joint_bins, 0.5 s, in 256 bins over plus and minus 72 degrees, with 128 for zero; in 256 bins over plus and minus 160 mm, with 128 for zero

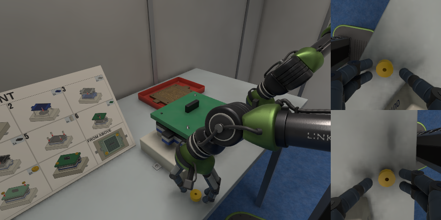R joints -57 -36 105 -40 -66 -87, 198 -143 29, -5 2 -100, -94 34 6, 43, tips 0 -30 146, 12 29 147, -12 29 147. L joints -13 -28 101 -17 -39 -152, 311 187 28, -5 0 -100, 100 8 -5, 43, tips 0 30 145, 12 -29 147, -12 -29 147. Torso joints 845. Base. Camera 223 491 467, 40 -75 -53, -89 -45 -4

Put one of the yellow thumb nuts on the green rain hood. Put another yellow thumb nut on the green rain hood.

128 129 127 128 129 129 86 128 128 128 128 128 128 128 128 128 128 128 127 128 129 128 86 128 128 128 128 128 128 128 128 128 128 128 128 128
